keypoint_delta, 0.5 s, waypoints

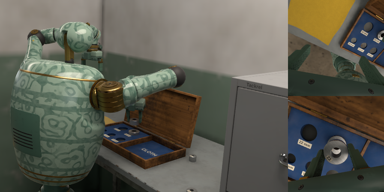R -25 526 1689, 7 96 26, 97 0 -26, 52. L -270 312 1819, 0 100 0, 81 0 -59, 110. Base. Camera 1474, 1 23 97, 100 -5 0

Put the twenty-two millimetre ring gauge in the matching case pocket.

R434519577532500507498500489 L500500500499500499500500499 B500500500
